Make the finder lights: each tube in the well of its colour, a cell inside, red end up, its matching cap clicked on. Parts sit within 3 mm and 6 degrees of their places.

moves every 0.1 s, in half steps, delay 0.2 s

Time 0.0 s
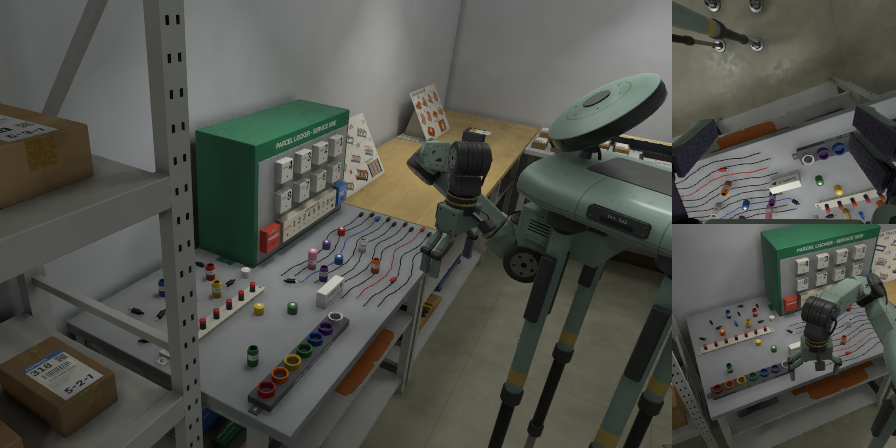C525 R573639502500600500425500434120e570610587

hold
B502502503
B506508512
B512517524
B518526536
B522532545
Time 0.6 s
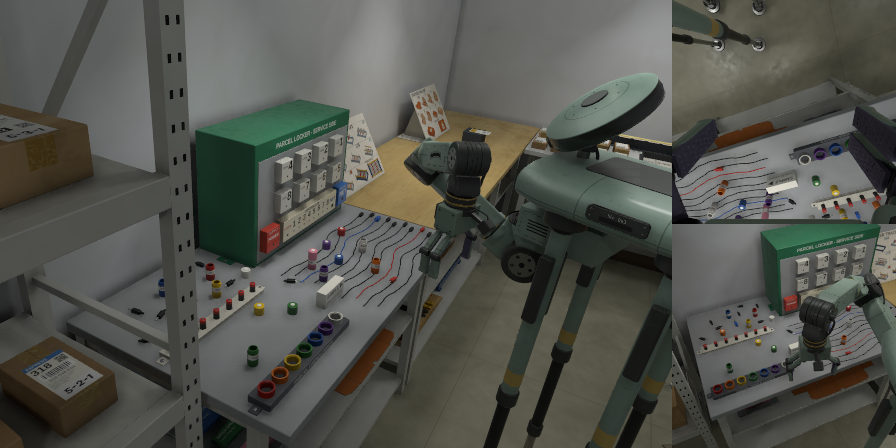C525 R569639498500600500427500432120e564610583

B525536551
B526539556
B526540556
B525538554
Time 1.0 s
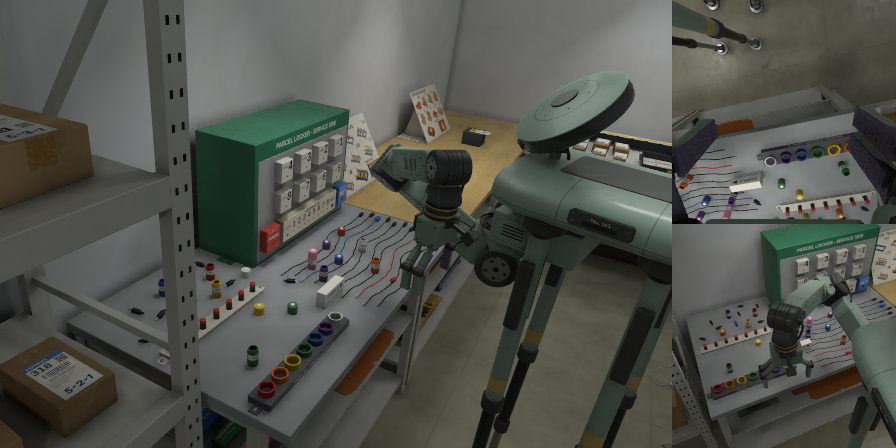C525 R555639480500600500438500422120e537610563

B524535550
B521529542
B516522532
B510514521
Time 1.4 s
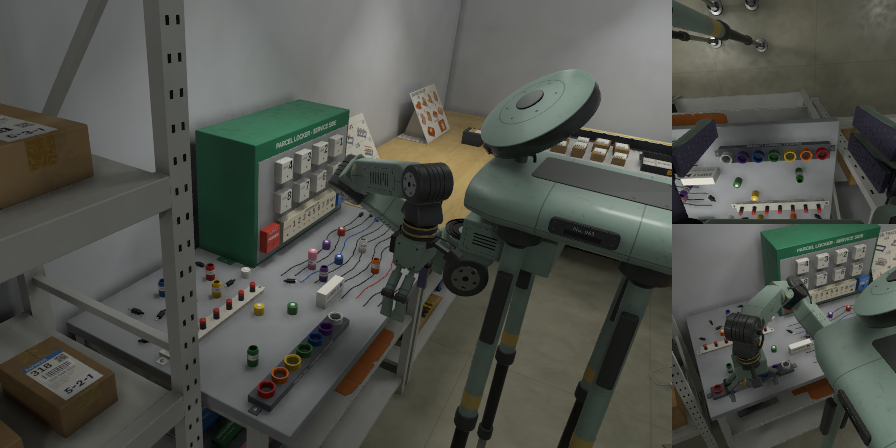C525 R543639459500600500450500413120e514610539

hold
hold
hold
hold
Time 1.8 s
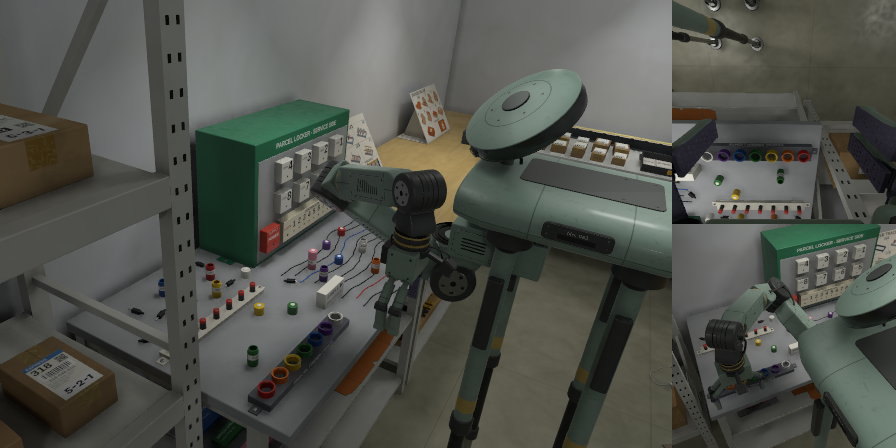C525 R541639454500600500453500412120e509610532

hold
hold
hold
R500510535500508500460
R497520569500516500460
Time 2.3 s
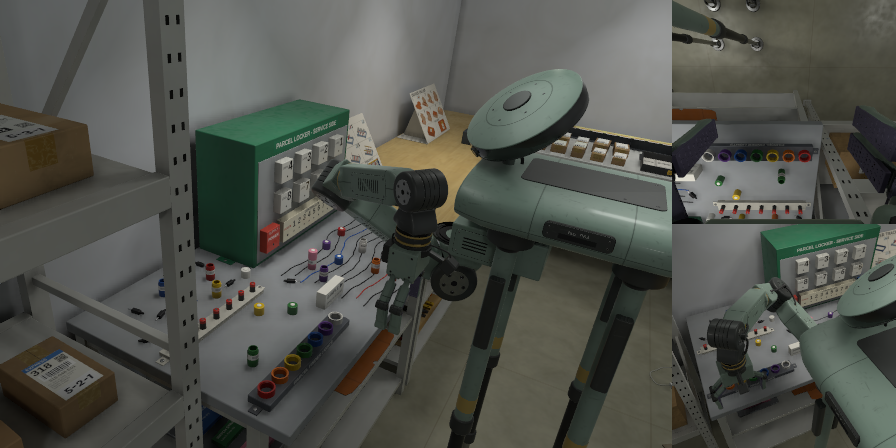C525 R541639455500600500453500412120e509610533

R495524595500522500460
R496526607500526500460
R496526609500526500460
R496526611502526498460
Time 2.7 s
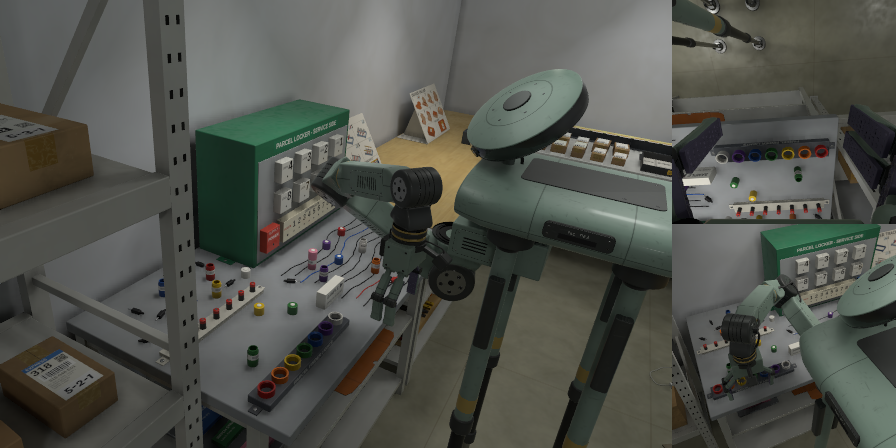C525 R541643470500600499443499418106e509614552

R496526611502526498460
R498526609502526498461
R498526611502526500500e565536624
R496526611502526500500e598522632
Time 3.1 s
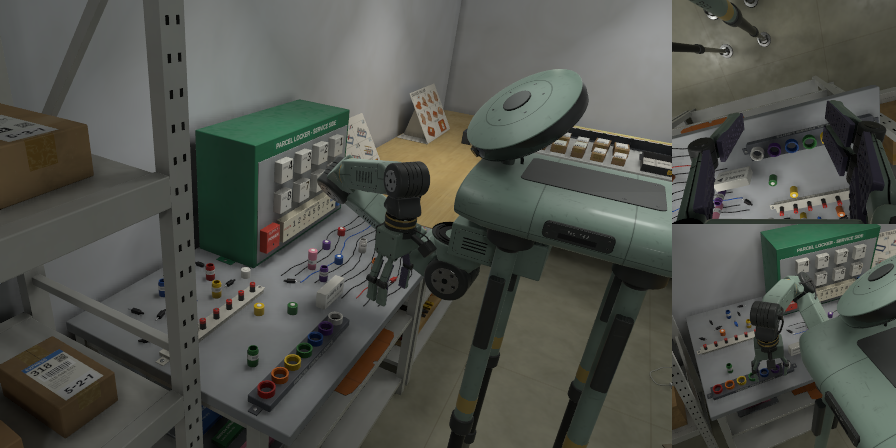C525 R540649493500600499428499431070e514624576

R496526611502526498500e628516632
R496526609502526498500e648518621
R498526611502526498500e665520606
R498526611502526500500e674524583
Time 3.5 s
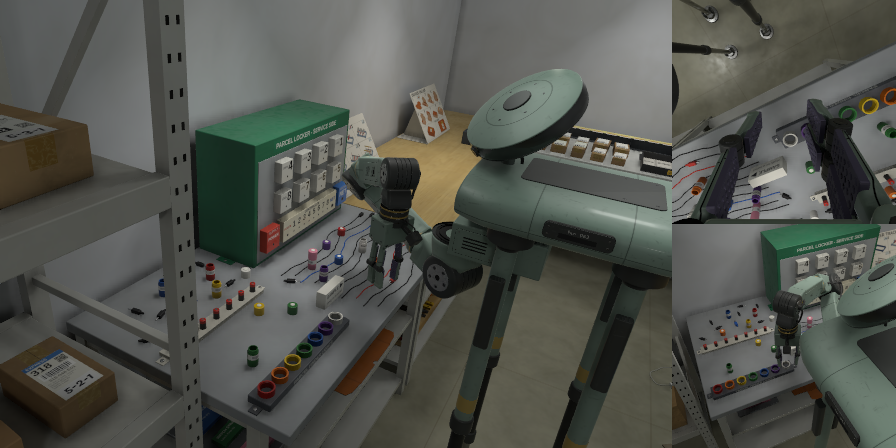C525 R540655517500600499416500446044e540629604

R496526611502526500500e680522560
R496526611502526500500e678522537
R496526611502526500500e674514514
R495528613502526500500e666506494
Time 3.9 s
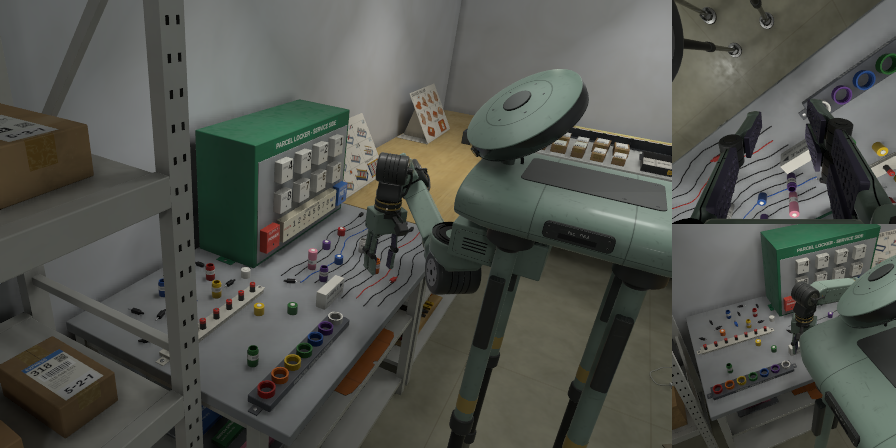C525 R539661540500600499407500463045e578635618

R496526611502526500500e649494477
R495526613502526500500e637482462
R495528613502526500500e619470453
R496528611502526500500e587478459
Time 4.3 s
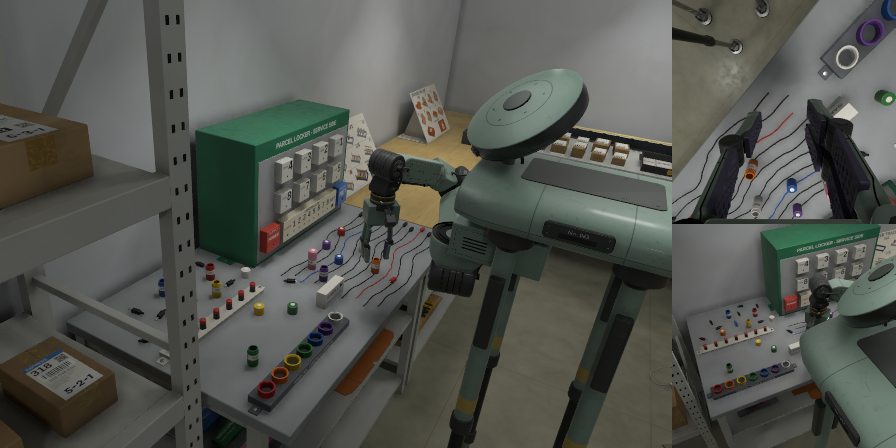C525 R539667564500600499402500482044e610635614

R497528613504526501500e557502476
R495528615504526501500e540500481
R493528613502526500500e530484479
R495528613502526500500e516494489
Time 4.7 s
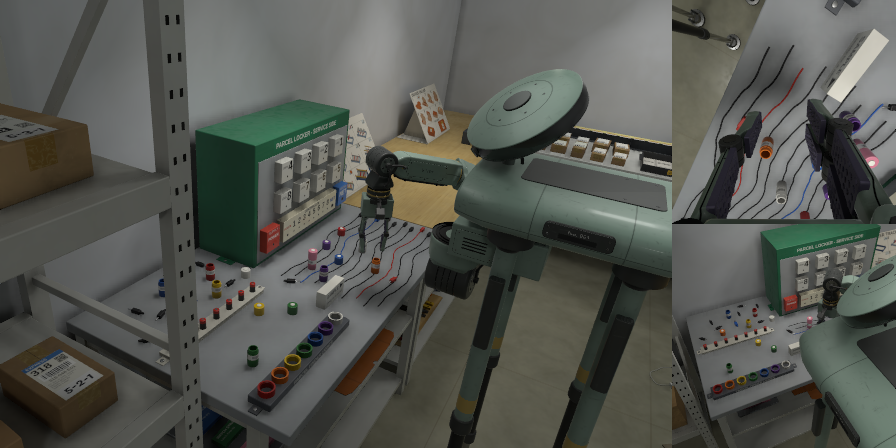C525 R538673587501600499400501501045e624633607

R495530613504526501500e508508499
R494532611504526501500
R493532613502526500500
R493534613502526500500
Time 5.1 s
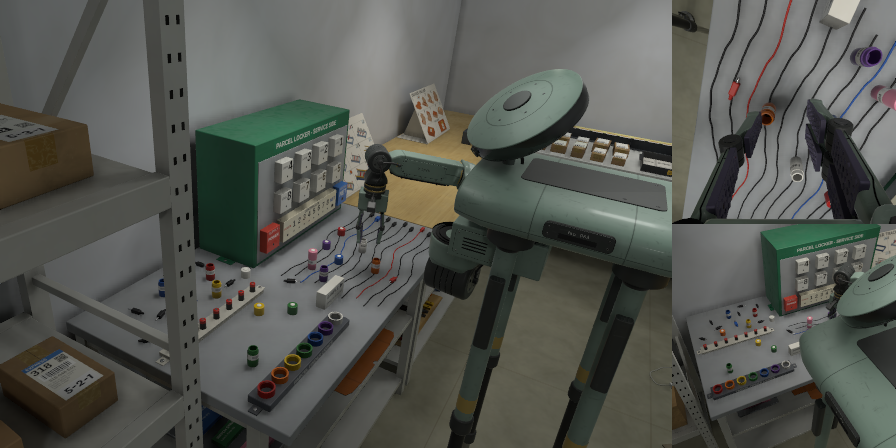C525 R538679610500600499402501520044e626634606

R496536611502526500500
R495538605504524501500
R496538589504520501500
R494534566502516500500
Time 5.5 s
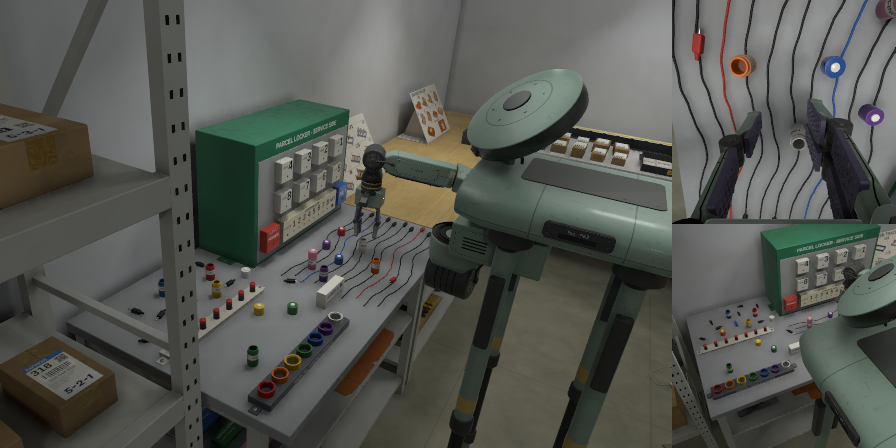C525 R537686634500600499408501538045e622638610

R495522538502510500500
R497508514
hold
hold
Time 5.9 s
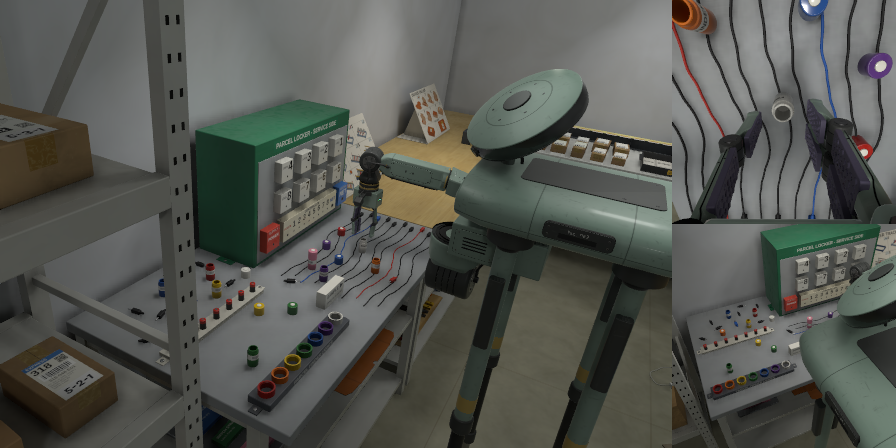C525 R537692645500600499412500547045e620641612

R500526498
R503550496
R502554498
R500540500500500500477
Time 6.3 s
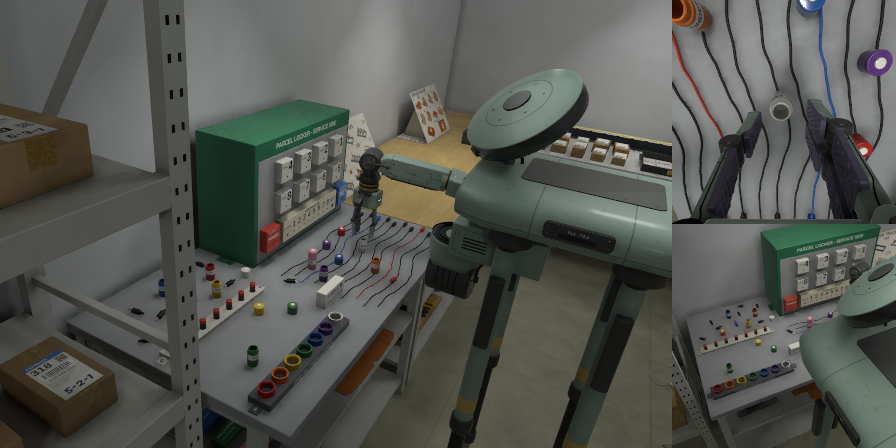C525 R537695645500600500412500547045e621643612

R500522500
R500510500
hold
hold
